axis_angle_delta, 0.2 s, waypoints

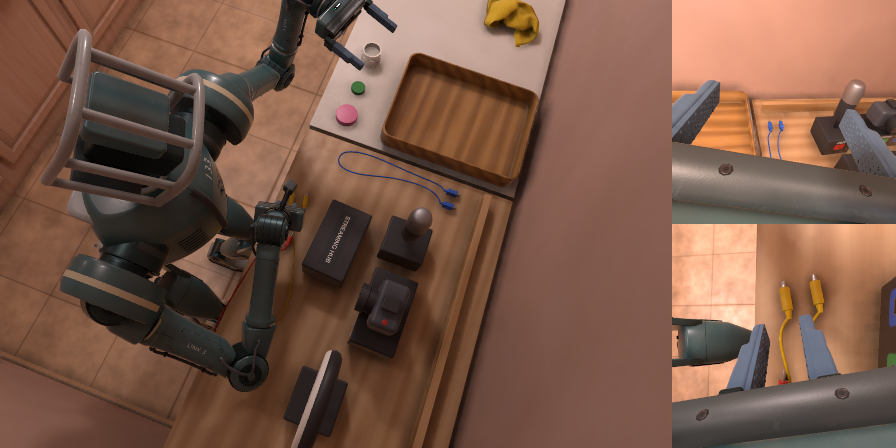R 243 132 69, -11 57 -82, 98 19 0, 29. L 335 446 358, 94 -28 -17, -30 -95 -5, 110. Base. Camera 450 -243 1171, -6 32 -94, 94 34 5

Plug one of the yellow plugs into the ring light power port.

right position: -0.1 1.7 -1.2; rotation: -0.99 -0.17 0.01 4.9
left position: 0.0 0.0 0.0
base: 0.0 0.0 0.0
